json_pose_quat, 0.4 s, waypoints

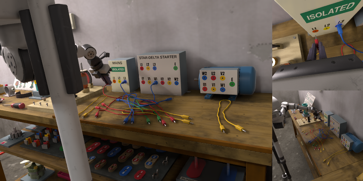R 866 50 74, 52 -16 -84, -30 -95 -1, 10. Base. Camera -287 -426 343, 93 26 -26, 24 -97 -11
{"arm": {"position": [0.866, 0.050, 0.074], "rotation": [0.039, 0.948, -0.146, 0.280], "gripper": 0.010}, "base": [0.000, 0.000, 0.000]}

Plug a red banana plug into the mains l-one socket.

{"arm": {"position": [0.878, 0.044, 0.076], "rotation": [0.039, 0.948, -0.146, 0.282], "gripper": 0.000}}
